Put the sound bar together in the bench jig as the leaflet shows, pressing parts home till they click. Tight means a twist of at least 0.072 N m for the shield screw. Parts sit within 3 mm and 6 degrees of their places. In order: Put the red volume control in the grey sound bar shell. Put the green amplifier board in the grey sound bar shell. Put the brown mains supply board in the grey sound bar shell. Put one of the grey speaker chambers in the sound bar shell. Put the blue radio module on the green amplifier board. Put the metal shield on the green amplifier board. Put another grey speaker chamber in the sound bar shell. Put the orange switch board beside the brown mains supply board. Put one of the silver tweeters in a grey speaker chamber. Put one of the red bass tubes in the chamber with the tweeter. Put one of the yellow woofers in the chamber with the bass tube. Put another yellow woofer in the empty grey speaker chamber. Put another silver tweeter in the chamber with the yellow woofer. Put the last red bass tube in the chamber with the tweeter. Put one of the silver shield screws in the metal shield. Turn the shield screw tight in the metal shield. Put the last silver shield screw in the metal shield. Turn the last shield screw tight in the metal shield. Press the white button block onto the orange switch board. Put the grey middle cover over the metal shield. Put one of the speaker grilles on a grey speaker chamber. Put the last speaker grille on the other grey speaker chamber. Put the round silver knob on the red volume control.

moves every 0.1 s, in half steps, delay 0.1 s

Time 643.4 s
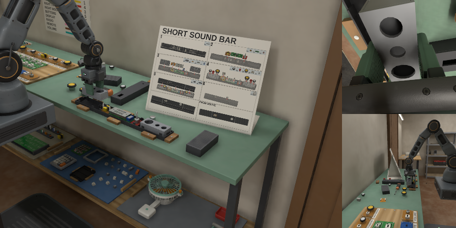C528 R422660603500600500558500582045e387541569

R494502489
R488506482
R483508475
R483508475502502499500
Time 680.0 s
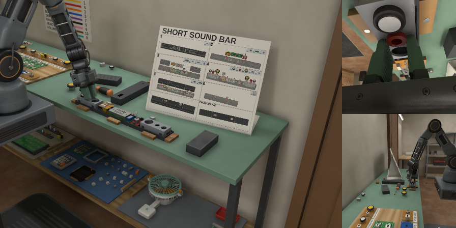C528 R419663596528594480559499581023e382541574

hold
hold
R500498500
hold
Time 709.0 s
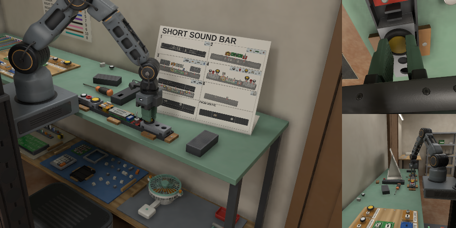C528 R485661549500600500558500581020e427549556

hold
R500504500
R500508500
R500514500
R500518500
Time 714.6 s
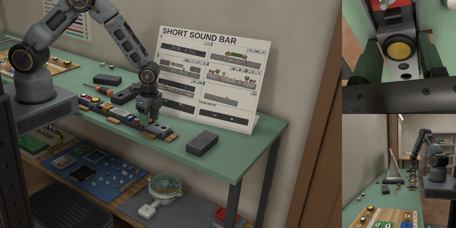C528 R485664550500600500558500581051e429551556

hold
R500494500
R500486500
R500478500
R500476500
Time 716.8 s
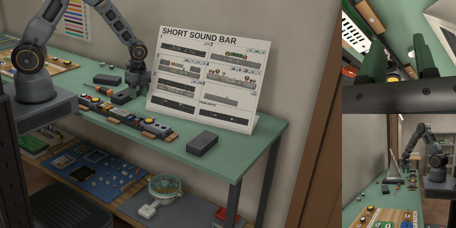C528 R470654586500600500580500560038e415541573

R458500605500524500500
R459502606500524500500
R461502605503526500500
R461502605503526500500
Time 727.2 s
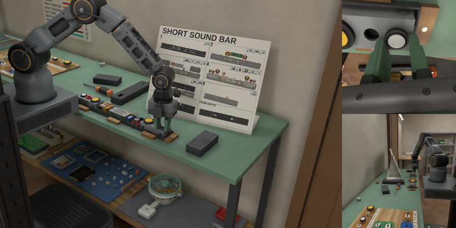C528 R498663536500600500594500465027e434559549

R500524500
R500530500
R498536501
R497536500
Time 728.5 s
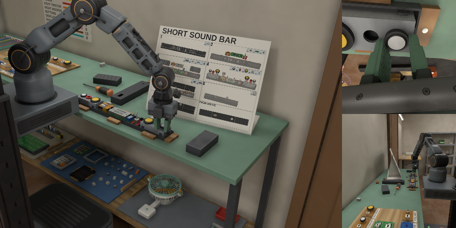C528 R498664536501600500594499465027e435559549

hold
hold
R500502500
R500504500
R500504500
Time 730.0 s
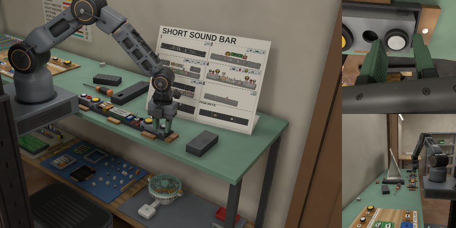C528 R498665536501600500594500465036e435559549

R500500500
R501496502
R501490504
R503484510
R506486513
R507490515
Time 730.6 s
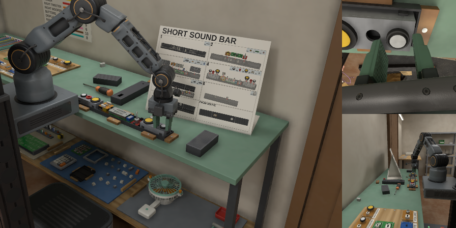C528 R498663537500600500594500465036e434558550

R506494513
hold
R501500502
R500500500500500500464
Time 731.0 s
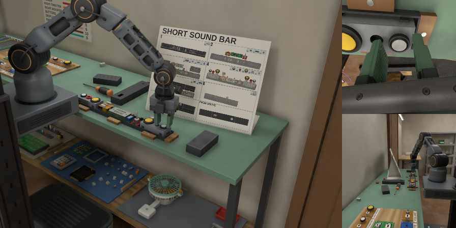C528 R499661539501600500594499465036e434558551

hold
hold
hold
hold
hold
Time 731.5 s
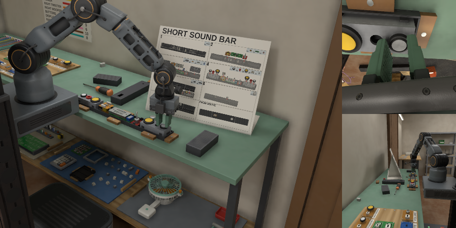C528 R499661539500600500594500465024e434558551

hold
hold
hold
R500504500
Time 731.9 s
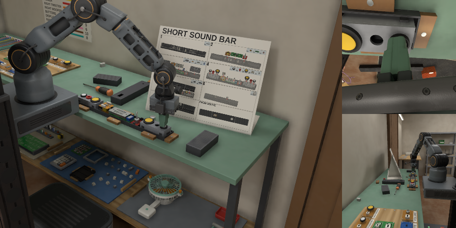C528 R499661539500600500594500465000e434558551

R500508500
R500514500
R500520500
R500524500
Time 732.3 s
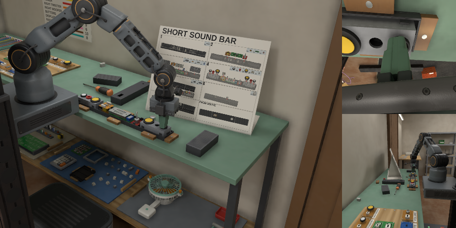C528 R499663539500600500594500465000e435559551

R500532500
R500536500
R500538500
R500532500
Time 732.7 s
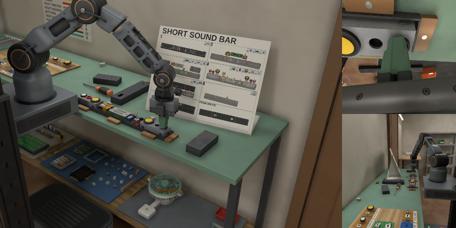C528 R499663539501600500594499465000e435559551

R500524500
R500512500
R500500500
R500492500
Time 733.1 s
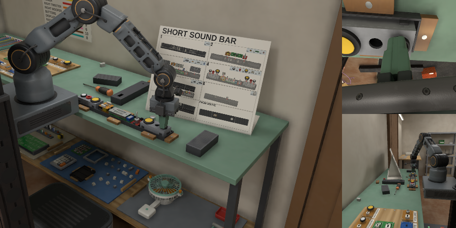C528 R499663539500600500594500465000e435559551

R500488500500500500536
R500490500
hold
hold
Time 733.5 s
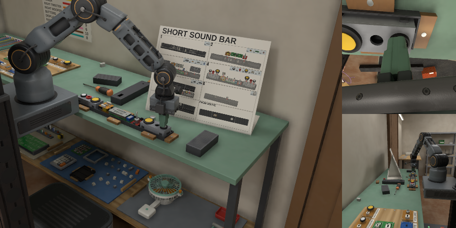C528 R499661539500600500594500465000e434558551

hold
hold
hold
hold
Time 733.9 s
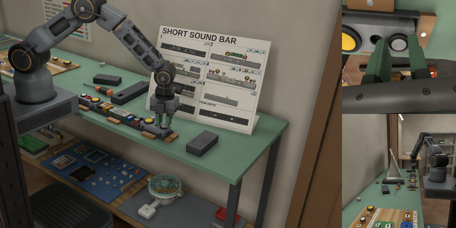C528 R499661539500600500594500465030e434558551

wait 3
R499500498
R498502494
R496504488
R493506485
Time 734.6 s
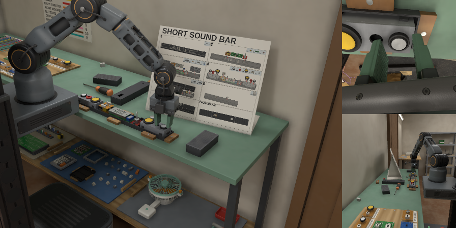C528 R499661539500600500594500465036e434558551

R494508487
R495512491
R498512494
R499510498
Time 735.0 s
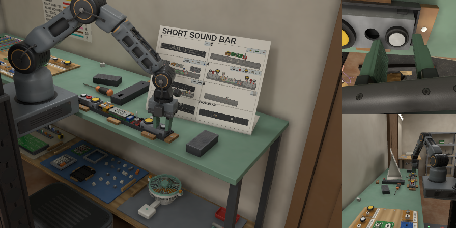C528 R498663536500600500594500465036e434559549

hold
hold
R500500500500500500464
hold
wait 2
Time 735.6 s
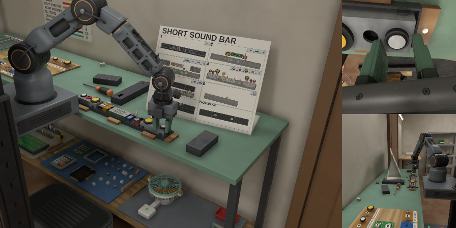C528 R498664536500600500594500465036e435559549

hold
hold
hold
hold
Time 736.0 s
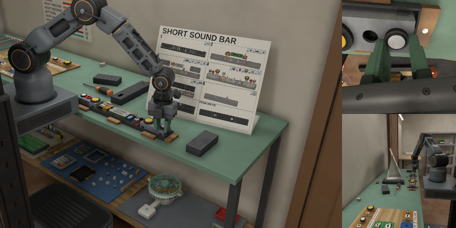C528 R498664536500600500594500465027e435559549

hold
R500498500
R500496500
hold
R500496500
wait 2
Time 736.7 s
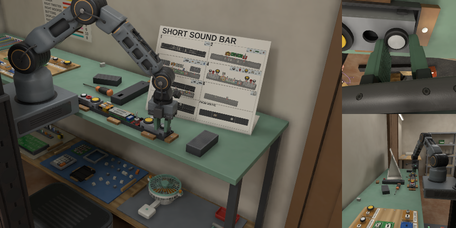C528 R498664536500600500594500465027e435559549

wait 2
R500502500
hold
R500504500
hold
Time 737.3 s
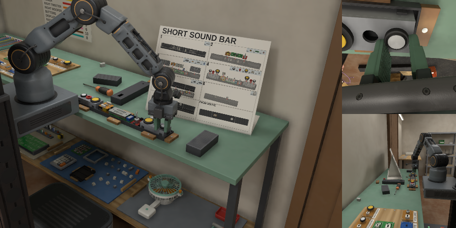C528 R498664535500600500594500465027e435559549

R498502501500500500510
R498502501500500500509
hold
R500502500
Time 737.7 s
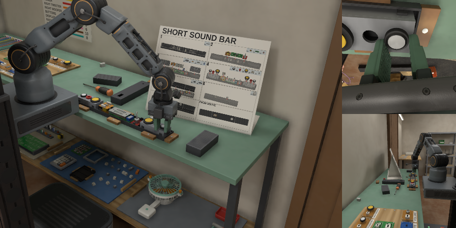C528 R498664536500600500594500465032e435559549

hold
R500496500
R500488500
R500480500
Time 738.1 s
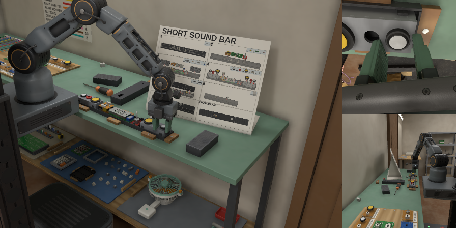C528 R498664536500600500594500465036e435559549

R500476500
R500478500
R500482500
R500490500
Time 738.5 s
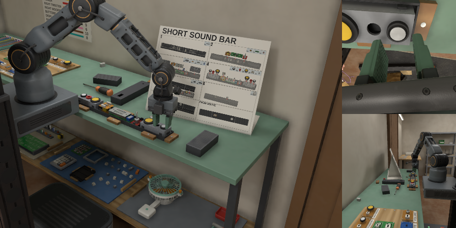C528 R498660536500600500594500465036e433557549

hold
hold
hold
R493498511500502500500
R483496524502506499497
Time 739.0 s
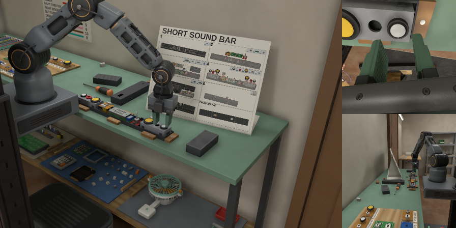C528 R498658536500600500594500465036e433556549

R472492545503512498500
R461488564506518498500
R454486580508522497500
R448484592508526497500
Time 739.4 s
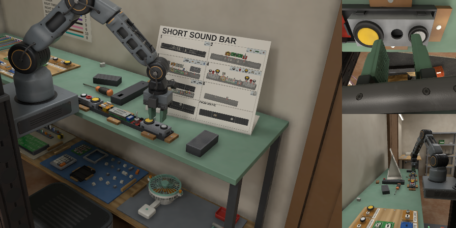C528 R492657545502600502590499457033e429551553

R447484598508528497500
R450484601508530497500
R455486604505534496500
R459488606503536498500
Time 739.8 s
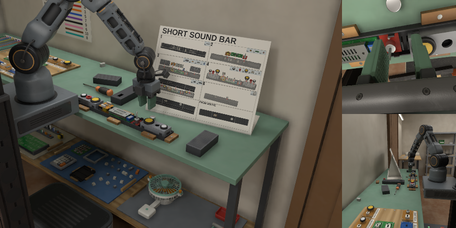C528 R481654565506600507579500439033e420543562

R466492606503536498500
R472494606503538498500
R480498610502542499500
R486502611501546502500
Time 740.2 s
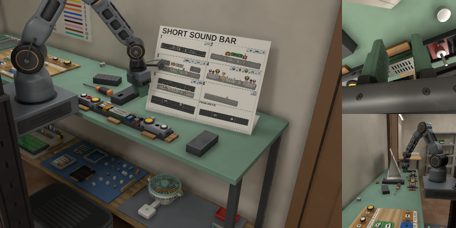C528 R474652585510599507563499422033e413539571

R496506611500548503500
R506510610500550503500
R517518609500552503500
R529522604499554506500
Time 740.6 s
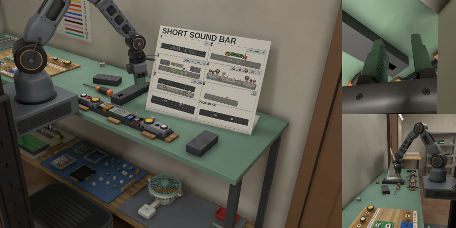C528 R472653611510599503528500404033e414542583

R543526596502556509500
R554528590502554509500
R557528575502548509500
R553524560502542509500
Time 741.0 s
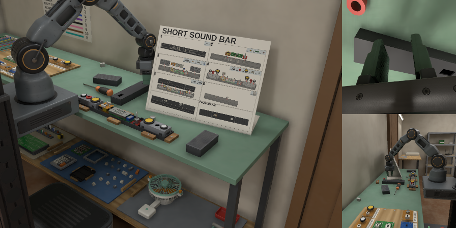C528 R480658633505600499488500401033e423555596

R542518540502530506500
R529512523502518503500
R515506509
R506502501502502499500
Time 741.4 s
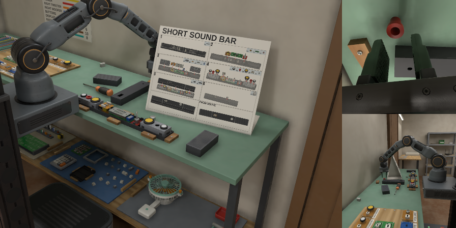C528 R489662642500600500466499406033e430567601

hold
R500498500
hold
hold
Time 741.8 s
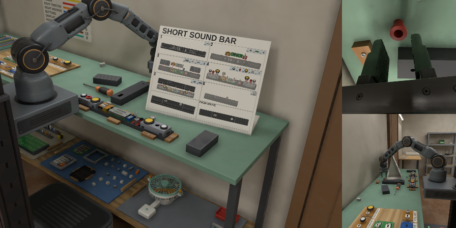C528 R489662643500600500465500406033e430568601

R502504499
R503508498
R503514498
R504516499
R504518499
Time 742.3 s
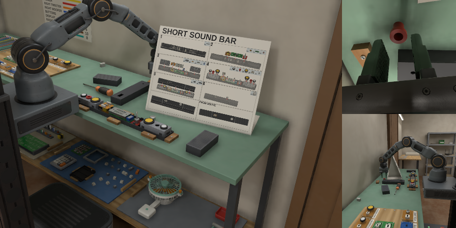C528 R490663642500600500465500406033e431569601

R503518498
R503514498
R502510499
hold
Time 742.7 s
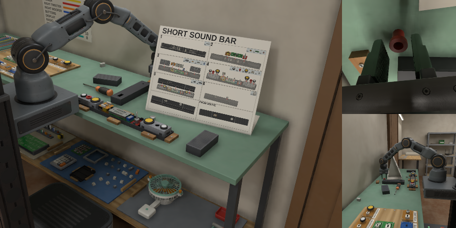C528 R491667642500600500465500406033e432571602

hold
hold
R500500500500500500467
hold
hold
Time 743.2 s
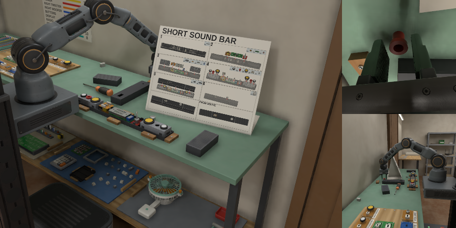C528 R491668642500600500465500406033e432571602

hold
hold
hold
R497498500
R495492497
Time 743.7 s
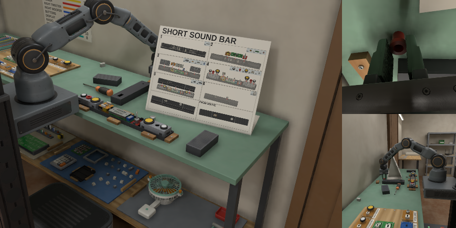C528 R491668642500600500465500406021e432571602

R487482490499496498500
R474470477499492496500
R459460461497488492500
R450452443497484490500
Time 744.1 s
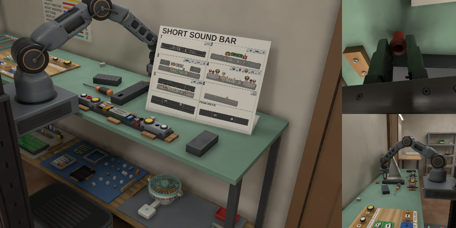C528 R488665640502600500468501405021e429566600

R447450430496482488500
R453450418494484487500
R464456409494488487500
R476462402497492487500
